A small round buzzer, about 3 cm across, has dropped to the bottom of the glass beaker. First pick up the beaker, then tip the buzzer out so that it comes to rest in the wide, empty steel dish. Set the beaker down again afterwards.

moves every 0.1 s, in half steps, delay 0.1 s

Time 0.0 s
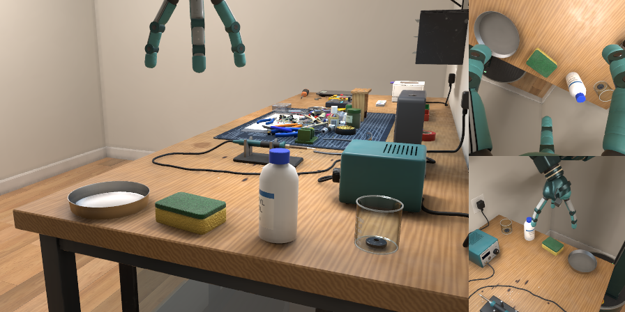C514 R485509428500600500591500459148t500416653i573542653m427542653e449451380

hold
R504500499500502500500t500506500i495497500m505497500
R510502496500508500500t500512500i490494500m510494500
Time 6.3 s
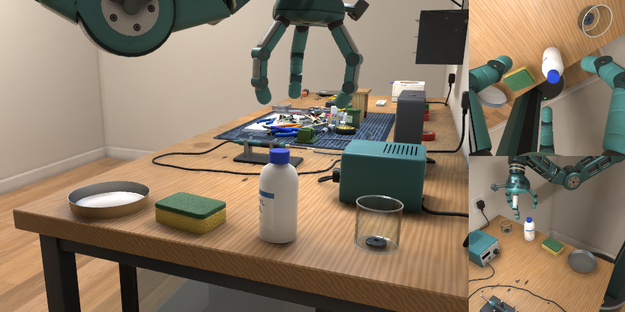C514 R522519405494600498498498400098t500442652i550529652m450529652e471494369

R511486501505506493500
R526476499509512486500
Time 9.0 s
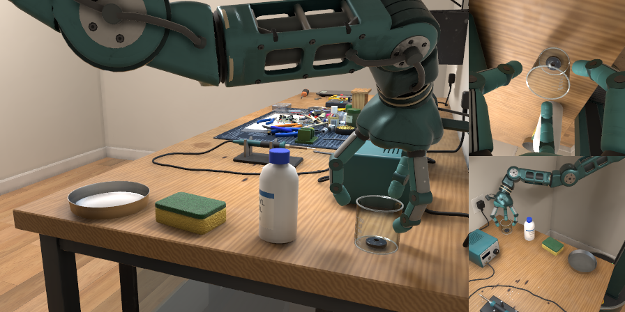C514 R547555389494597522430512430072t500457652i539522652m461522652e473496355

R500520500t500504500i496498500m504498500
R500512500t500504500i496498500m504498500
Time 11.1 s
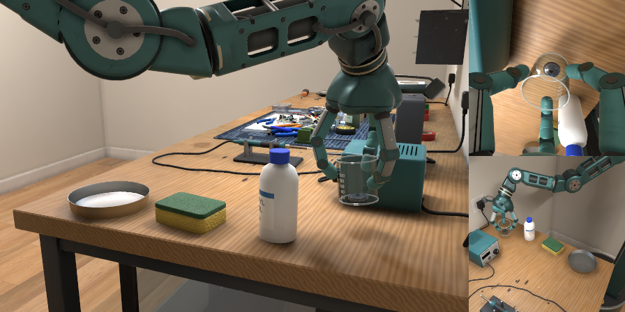C514 R542546407504600509439509421053t500465652i531518652m470517652e468499365

R430468559476480479500
R420472549476480479500
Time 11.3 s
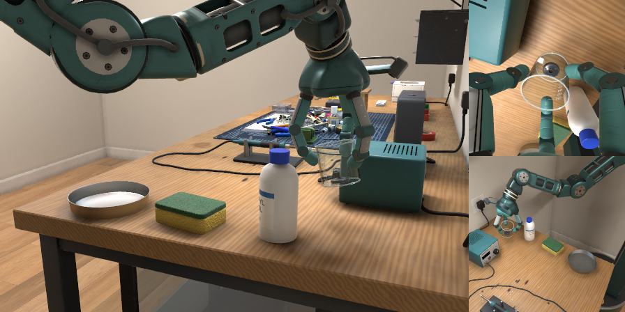C514 R536542413512599500446507416053t500465652i531518652m470517652e463503371

R411478538476480479500
R402482531477480480500
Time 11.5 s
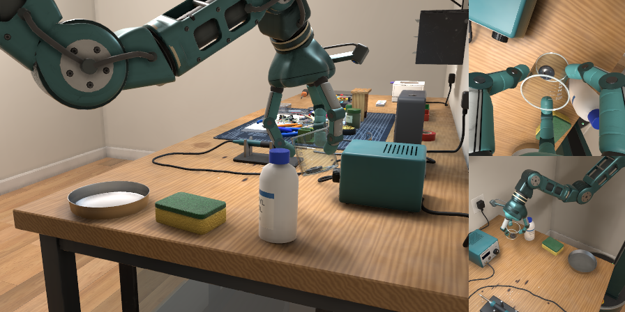C514 R524539419523597491455502411053t500465652i531518652m470517652e452510376

R397486522476482481500
R394490513474482480500
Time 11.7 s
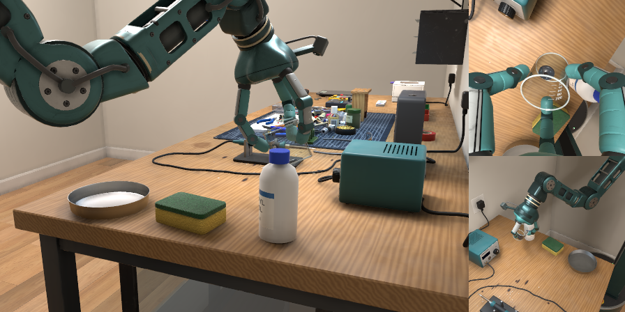C514 R513537421531594484461497408053t500465652i531518652m470517652e444515378

R391498506474480480500
R391504503476480479500
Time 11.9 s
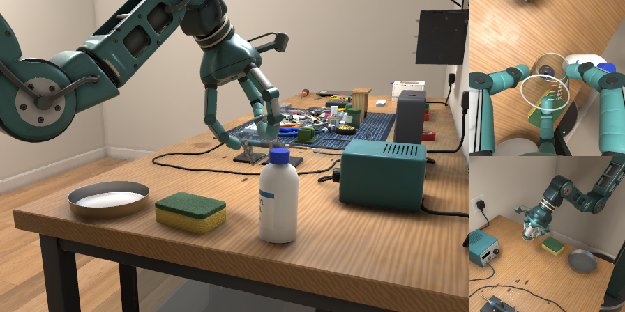C514 R505537422538590480466493406053t500465652i531518652m470517652e439517378

R391508500476482479500i484489494
R392512499474482480500i484489494
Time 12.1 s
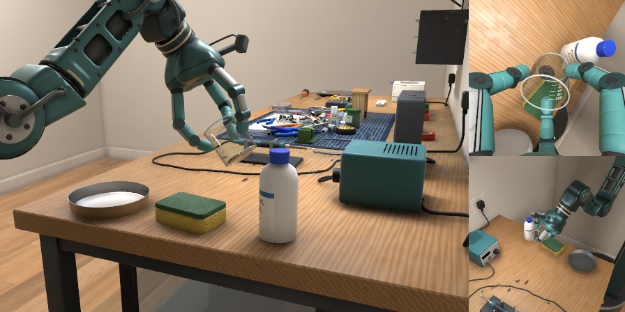C514 R490537422549583474473486405053t500465652i531518652m470517652e425524376

R397518498474480480500i484489494
R401524499474480480500i484489494
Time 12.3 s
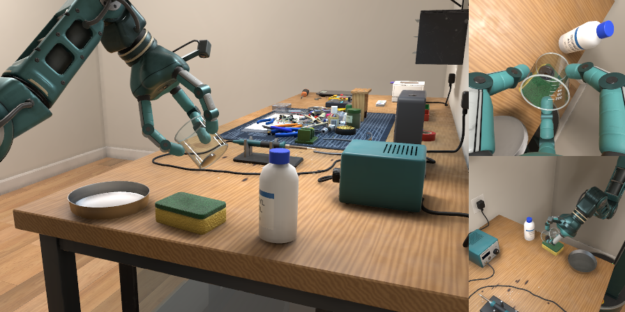C514 R479539421557576470479478405053t500465652i531518652m470517652e417527372

R409530503474482480500i484489494m515491495
R419534508477482480500i485489494
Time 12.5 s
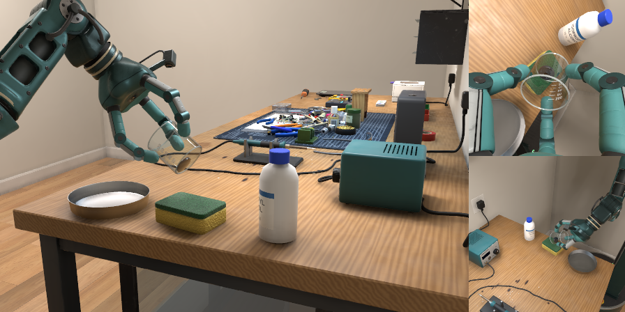C514 R471541421563571468483473405053t500465652i531518652m470517652e414528370

R436534512478482482500i485489494
R450532512481486485500i485489494
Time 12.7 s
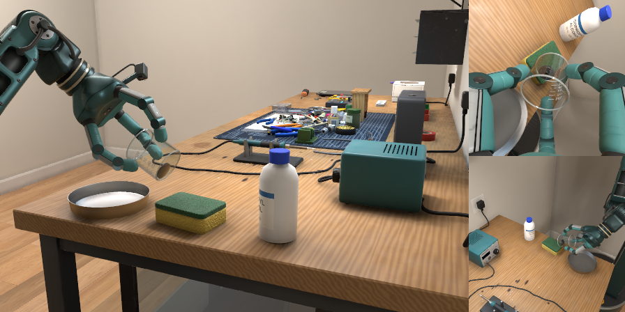C514 R462545423572561467488464407053t500465652i531518652m470517652e407530366

R467524511488490489500i485489494
R481516509493494495500i485489494
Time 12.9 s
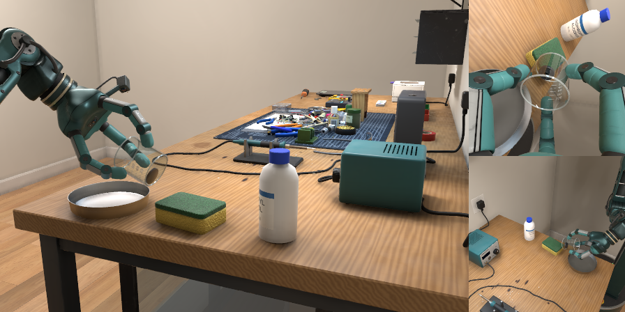C514 R458547424576556467490461409053t500465652i531518652m470517652e406530365

Ri485489494
R498502501i485489494
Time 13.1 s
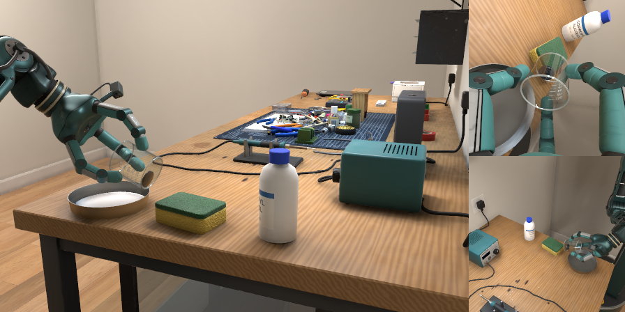C514 R457549424577554467491459409053t500465652i531518652m470517652e405530365

R500500500500500500500i485489494
Ri485489494
Ri485489494
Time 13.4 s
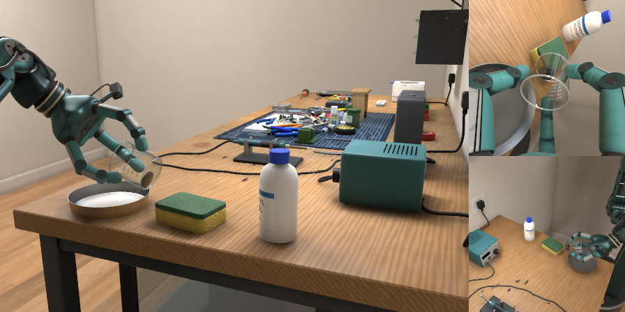C514 R457549424577554467491459409053t500465652i531518652m470517652e405530365

R498500501499500496500i485489494
R498500501495500488500i485489494
R494502502490500480500i485489494
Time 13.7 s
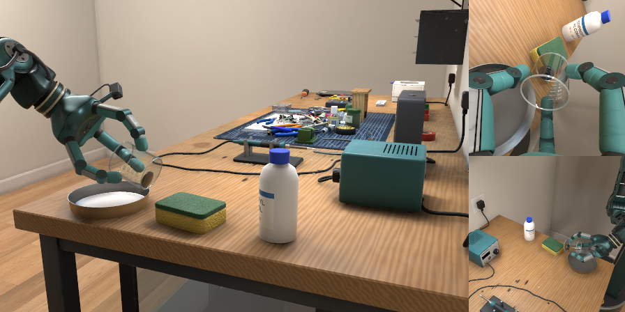C514 R457549424578553467490459410053t500465652i531518652m470517652e405530365

R493504504487500474500i485489494
R491504505485498468500i485489494
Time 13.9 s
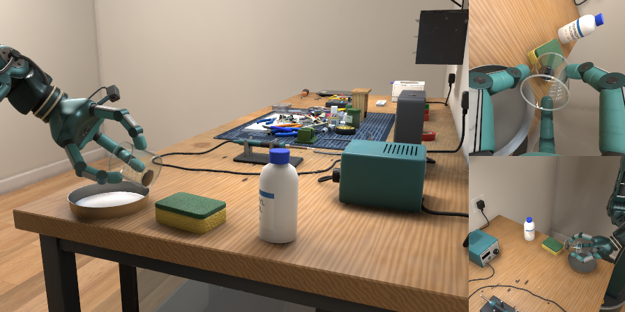C514 R456549425583544465486455412053t500465652i531518652m470517652e404530365

R490502506485498465500i485488494
R491502505487500467500i485488494
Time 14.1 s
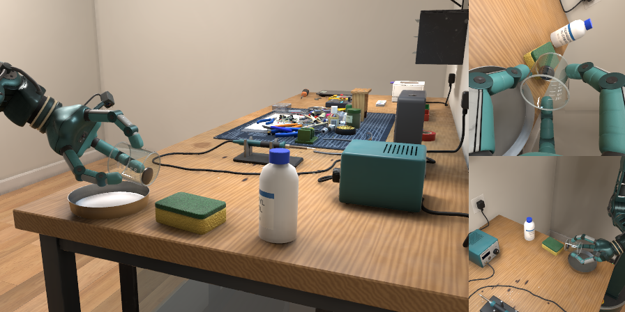C514 R456549425588531463481452414053t500465652i531518652m470517652e403530366

R491502505486500469500i485488494
R493502504487498474500i485488494m514491495
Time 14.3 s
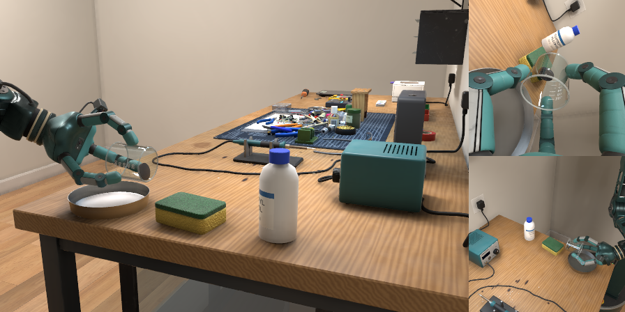C514 R455549426590521462476452416053t500465652i531518652m470517652e402530367

R493500504490498477500i485488494m514491495
R494500502491500481500i485488494m514490495
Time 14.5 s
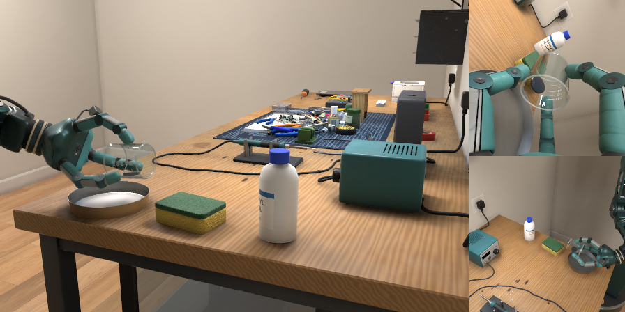C514 R454549426592507462470450419053t500465652i531518652m470517652e401529369

R496500501493500483500i485488494m514490495
R496500501493500483500i485488494m514490495
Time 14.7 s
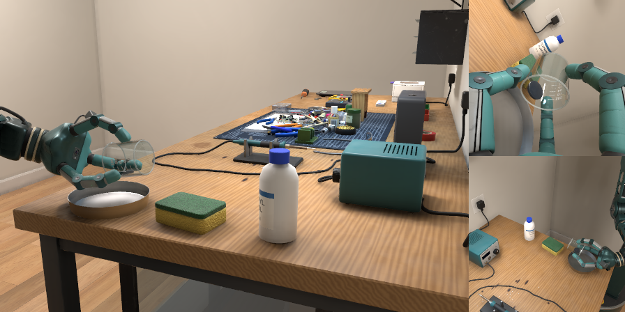C514 R453548427592500462467450420053t500465652i531518652m470517652e401529370

R494500502493500483500i485488494m514490495
R494500502493500483500i485488494m514490495
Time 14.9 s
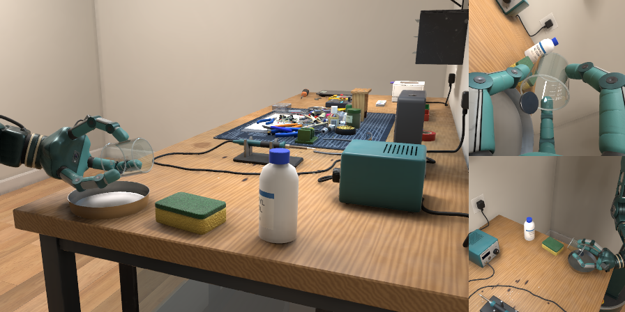C514 R453548427592492462463450422053t500465652i531518652m470517652e400528371

R496502501492500485500i485488494m514490495
R496502501494500490500i485488494m514490495
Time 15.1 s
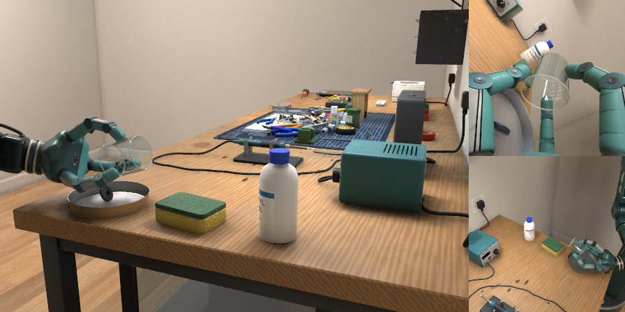C514 R452548427591485462460450423053t500465652i531518652m470517652e400528373

R497500500496500493500i485488494m514490495
Ri485488494m514490495
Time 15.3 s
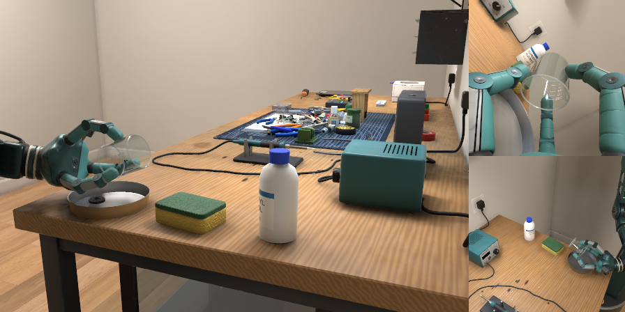C514 R452548427591482462459450424053t500465652i531518652m470517652e400528374

Ri486488494m514490495
Ri486488494m514490495
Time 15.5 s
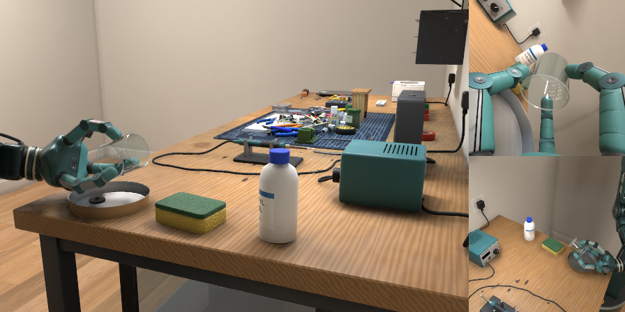C514 R452548427591481463458450424053t500465652i531518652m470517652e400528374

Ri486488494m514490495
Ri486488495m514490495
R506498498503502500500i486488495m514490495
R513496494505502503500i486488495m514490495
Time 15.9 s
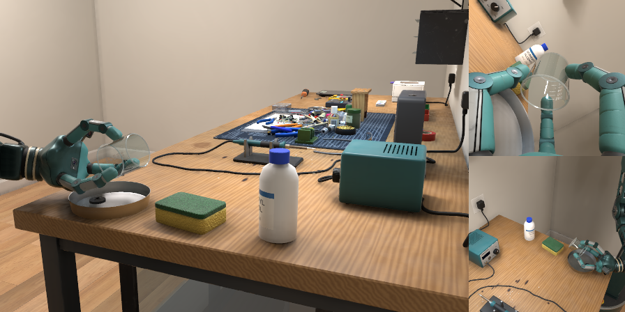C514 R452548427591481462458450424053t500465652i531518652m470517652e400528374

R526490490511504509500i486487494m514490495
R538484488518506514500i486487494m514490495
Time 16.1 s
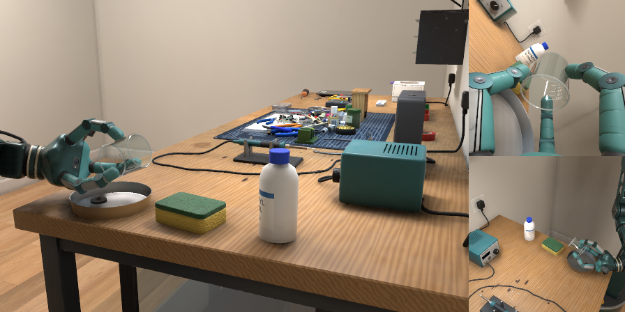C514 R453548427591483461458451423053t500465652i531518652m470517652e400528373

R555478489523508517500i486487494m514490495
R567476491526510520500i486487494m514490495
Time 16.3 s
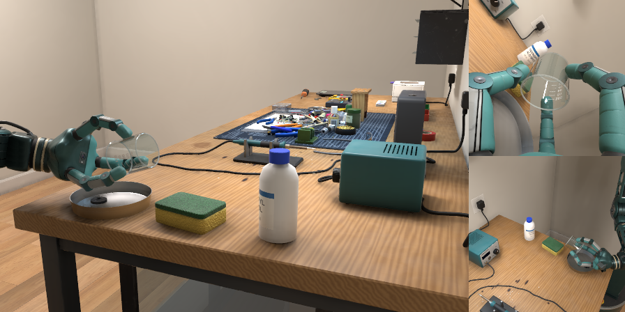C514 R457546425590491458459454421053t500465652i531518652m470517652e402529371

R578474495527510524500i486487494m514490495
R585472497527510524500i486487494m514490495
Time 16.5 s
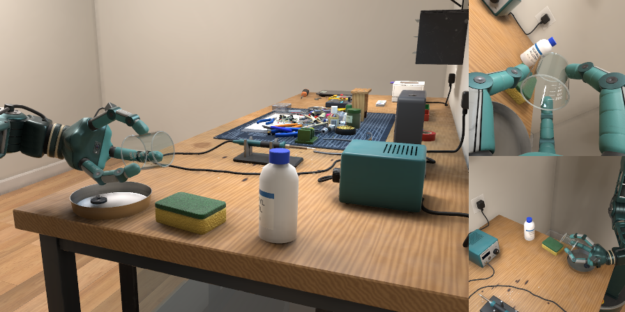C514 R464544424589502454459458419053t500465652i531518652m470517652e404529370

R591472500528510523500i486487494m514490495
R594474500528508523500i486487494m514490495
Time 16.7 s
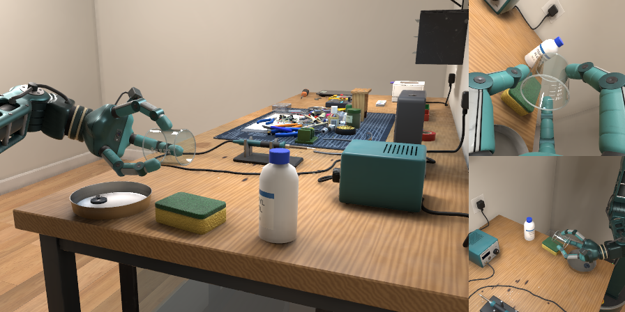C514 R473542424586515452460463416053t500465652i531518652m470517652e407528371

R595476502528508523500i486487494m514490495
R596478500527508522500i486487494m514490495
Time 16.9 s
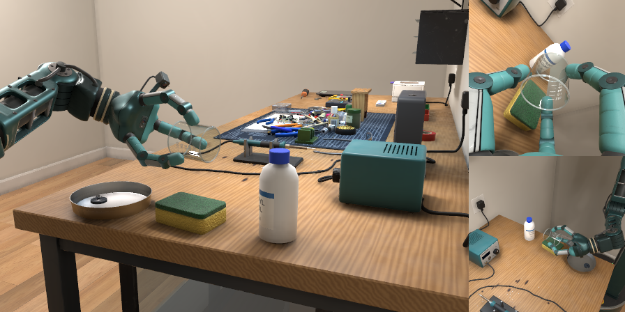C514 R483539424583528451460469414053t500465652i531518652m470517652e411527374

R598478499525510523500i486487494m514490495
R597482498527510524500i486487494m514490495
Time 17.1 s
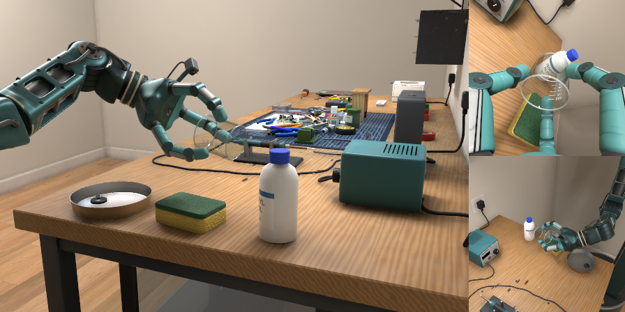C514 R496537424577542452459475412053t500465652i531518652m470517652e420524379

R595484496528508523500i486487494m514490495
R591488494528508523500i486487494m514490495
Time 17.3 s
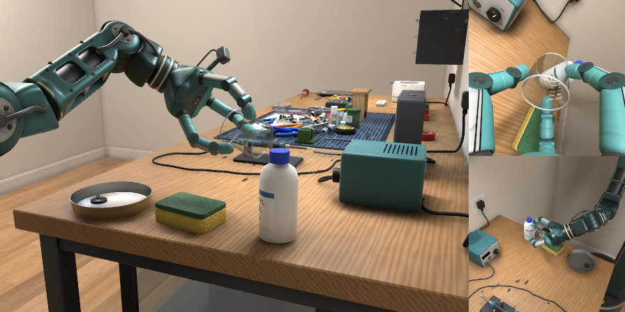C514 R507535424570554454457480412053t500465652i531518652m470517652e428521382

R587490490528510523500i486487494m514490495
R583494485528510523500i486487494m514490495
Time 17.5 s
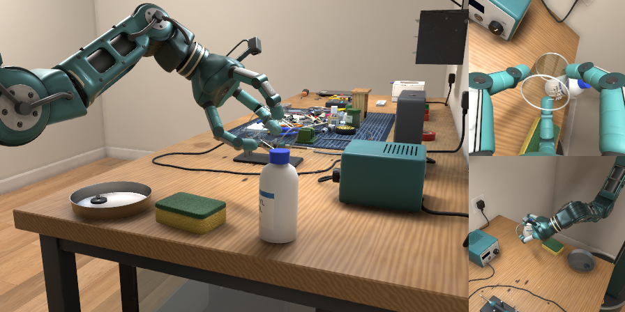C514 R514535423565562457456484411053t500465652i531518652m470517652e431519383

R578498482528508523500i486487494m514490495
R574500478528508523500i486487494m514490495
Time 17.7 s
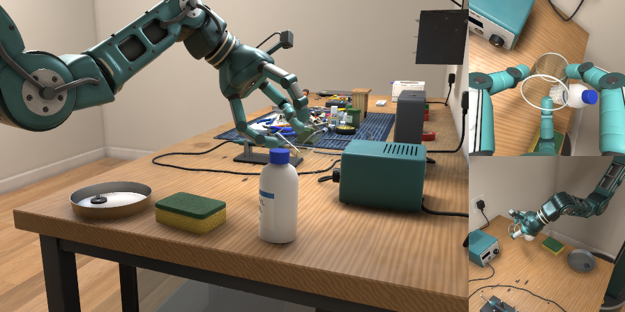C514 R525535422556574463453491412053t500465652i531518652m470517652e443512383

R567504473528510523500i486487494m514490495
R561508470528510523500i486487494m514490495
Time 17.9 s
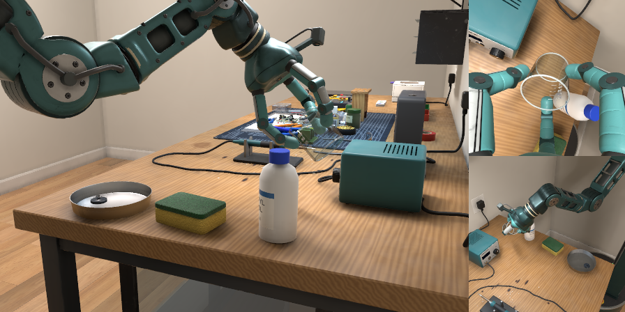C514 R533535419548582469451496413053t500465652i531518652m470517652e450508382

R553512467528510523500i486487494m513490495
R546514462528510523500i486487494m513490495
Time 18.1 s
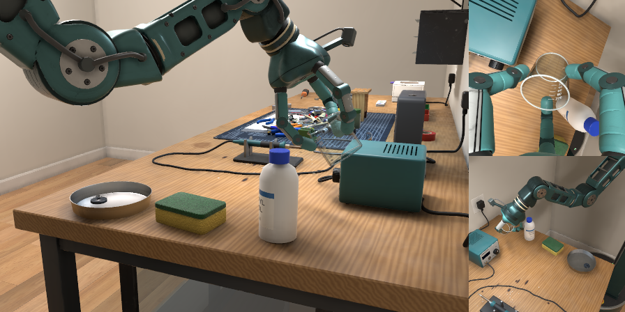C514 R537536417541588474448499414053t500465652i531518652m470517652e454507380

R538518458527508522500i486487494m513490495
R531522457527508522500i486487494m513490495
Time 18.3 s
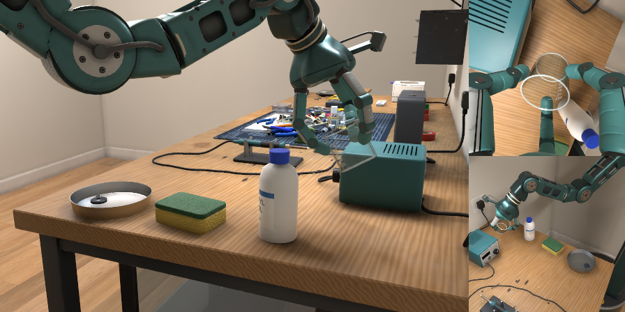C514 R543538412530594485444504417053t500465652i531518652m470517652e461502375

R526526453527510524500i486487494m513490495
R521526452528510523500i486487494m513490495
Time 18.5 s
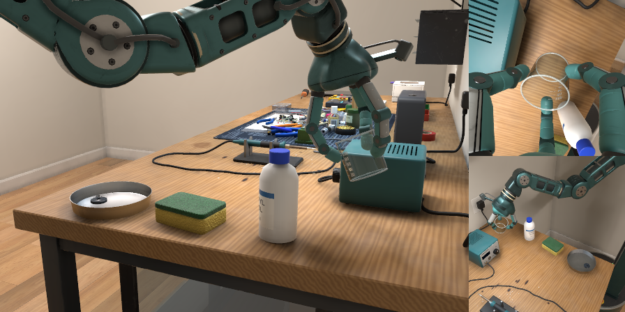C514 R546541409524597491442507419053t500465652i531518652m470517652e463501373

R513530451528510523500i486487494m513490495
R508534448528510523500t500514495i486487494m513490495
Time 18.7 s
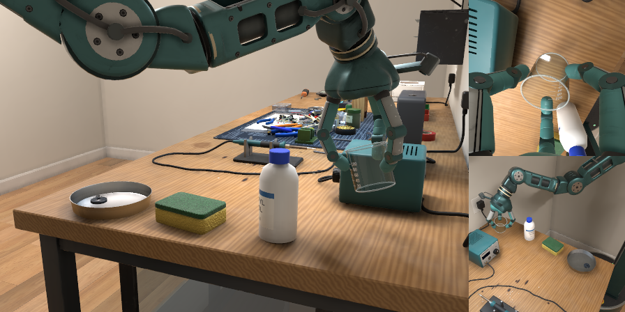C514 R548544404514599501438510422053t500465652i531518652m470517652e467499368

R501542443524508521500i486487494m513490495
R495546440522508518500i486487494m513490495
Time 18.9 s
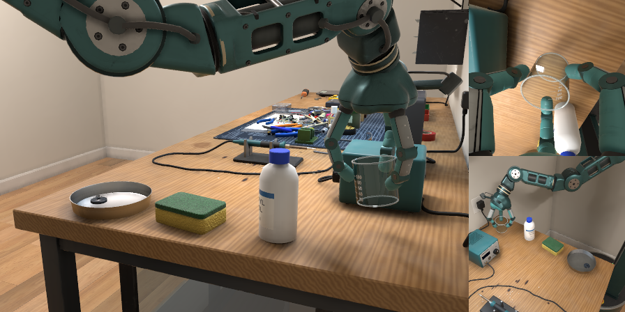C514 R548547399506599511434512426053t500466652i531518652m470517652e470498363

R493542453513506512500t500513496i486486494m513490495
R495534470507502505500i486486494m513490495
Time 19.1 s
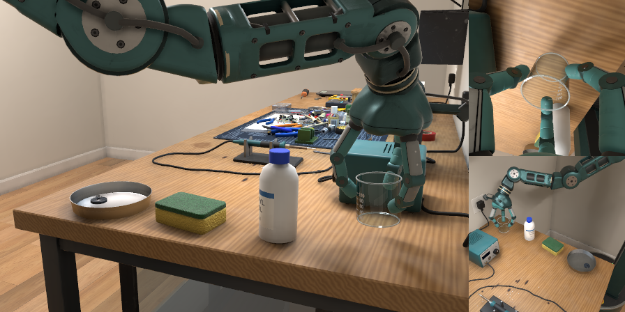C514 R548552393499598519431513429053t500466652i531518652m470517652e471498357

R497522487i486486494m513490495
R496512495i486486494m513490495
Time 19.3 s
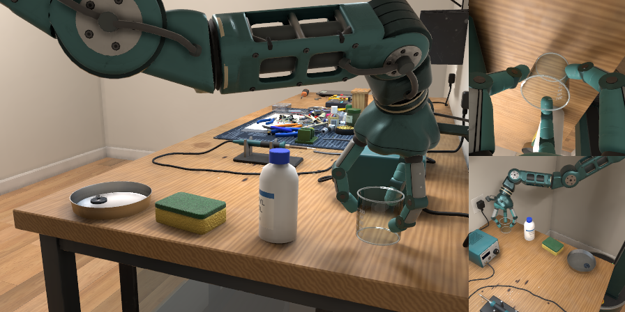C514 R547556389497598522430513430053t500466652i531518652m470517652e471498355

Ri486486494m513490495
Ri486486494m513490495
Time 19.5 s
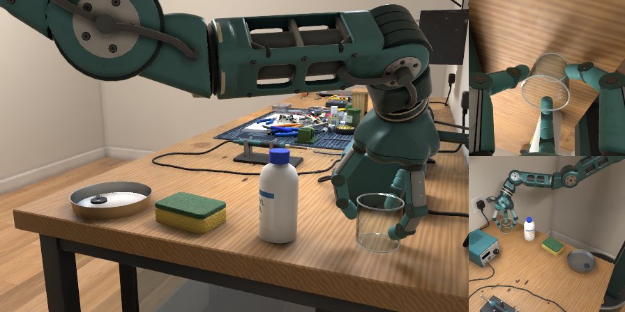C514 R547558389497598522430514430053t500466652i531518652m470517652e471499354

R500500500i486486494m513490495
Ri486486494m513490495
Rt500510497i489490496m510493497
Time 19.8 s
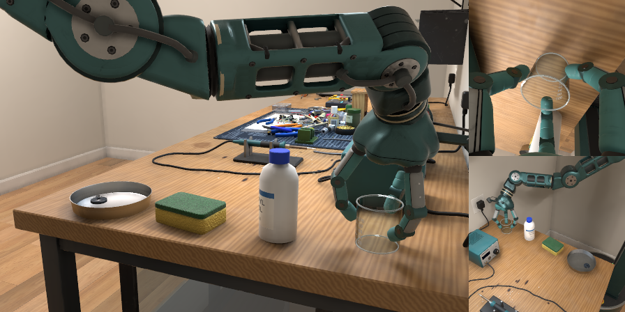C514 R547558389497598522430514430053t500465652i531518652m470517652e471499354

R500500500t500503499i496496499m503497499
Rt500499500i501500500m499500500
Rt500499500i501501500
R500502500t500499500i501501500m499501500
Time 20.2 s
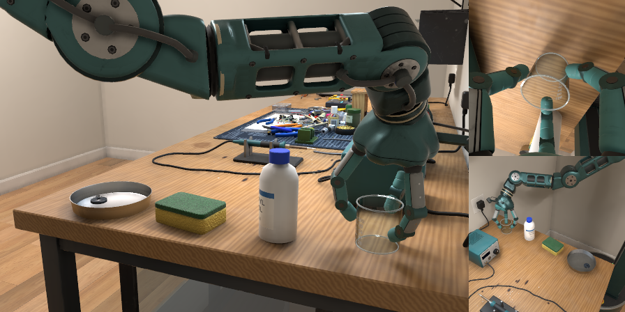C514 R547558389497598522430514430055t500464652i532518652m469518652e471499354

Rt500498500i502501500m498501500
R500500500t500495500i505503500m495503500
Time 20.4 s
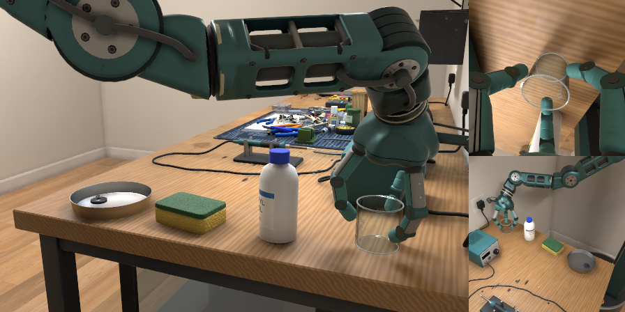C514 R547558389497598522430514430058t500463652i533519652m468518652e471499354

R500498500t500488500i509505500m490506500
R500496500t500485500i513507500m486508500
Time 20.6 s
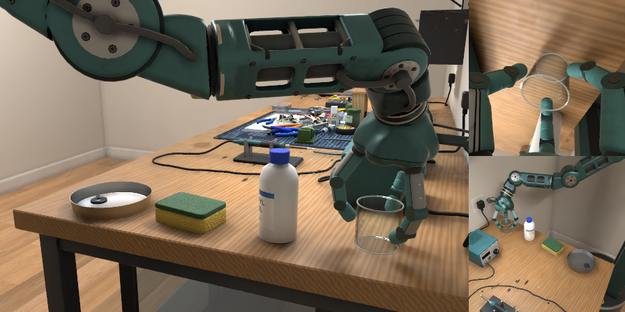C514 R547558389497598522430514429061t500461652i534520652m467519652e471499354

R500490500t500483500i515509500m484509500
R500482500t500487500i512507500m488507500
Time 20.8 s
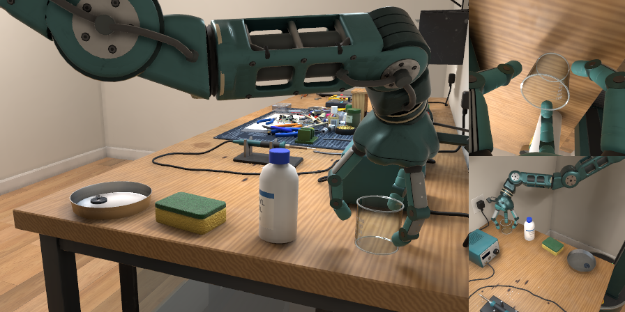C514 R547558389497598522430514430083t500449652i543525653m457525652e471499354

R499466498
R499450498
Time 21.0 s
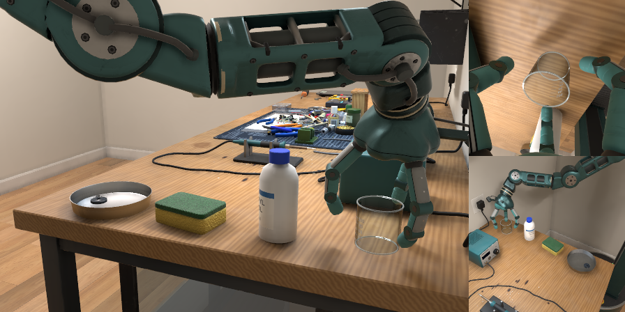C514 R547555389497598522430514429101t500441652i551529653m449529652e471499354

R496432498
R493422498
